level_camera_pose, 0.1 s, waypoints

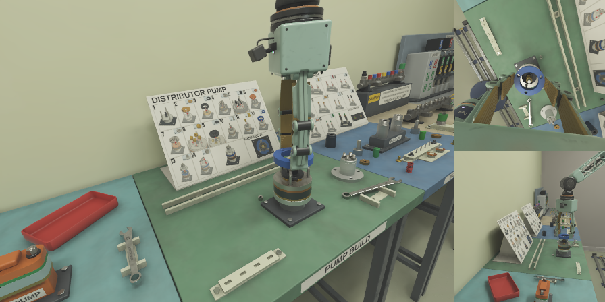R 128 191 450, 0 100 0, 0 0 100, 84. Base. Camera 344, -3 37 93, 100 9 0
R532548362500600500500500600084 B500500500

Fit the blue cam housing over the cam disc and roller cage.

R532553362500600500500500600079
